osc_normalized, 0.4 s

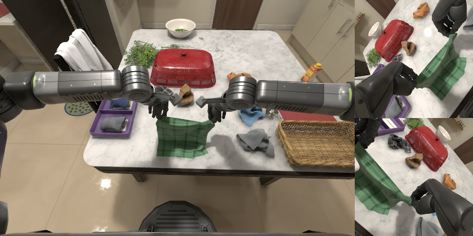R 433 -141 142, -20 -3 -98, 96 17 -20, 0, tips 13 50 120, 20 59 126, 4 53 124, -13 50 122, -28 52 109. L 432 67 167, -19 8 -98, -91 37 21, 0, tips 14 -51 120, 25 -53 125, 3 -55 125, -13 -49 122, -28 -51 109. Base. Head 0 52. Camera 79 0 642, 60 0 -80, 0 -100 0

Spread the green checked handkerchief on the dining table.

[0.026, -0.001, -0.026, -0.007, 0.014, 0.000, 1.00, 0.000, 0.000, 0.000, 0.000, 0.000, 0.000, 0.000, 0.000, 0.000, 0.000, 0.000, 0.000, 0.000, 0.000, 0.000, 0.031, -0.002, -0.025, 0.000, 0.008, 0.000, 1.00, 0.000, 0.000, 0.000, 0.000, 0.000, 0.000, 0.000, 0.000, 0.000, 0.000, 0.000, 0.000, 0.000, 0.000, 0.000, 0.000, 0.000, 0.000, 0.000, 0.000]
